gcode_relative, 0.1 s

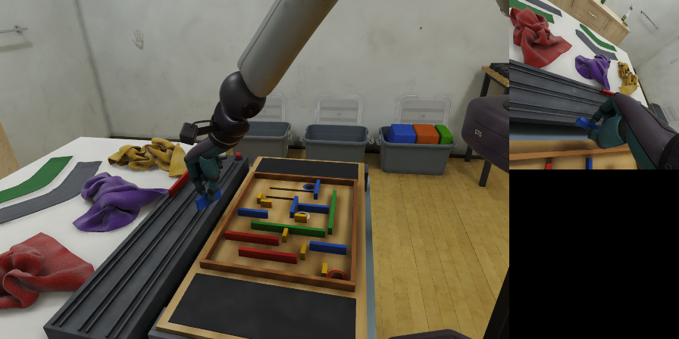R 610 -164 122, -3 5 -100, 70 -72 -6, 0, tips 15 38 124, 16 57 126, 7 44 67, -10 41 60, -21 41 54. Base. Camera 561 451 481, -7 -89 -45, -99 11 -6

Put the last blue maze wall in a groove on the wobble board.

G91 G1 X-14.4 Y-4.6 Z1.5 A1.0 B0.7 C-6.2 S0.0
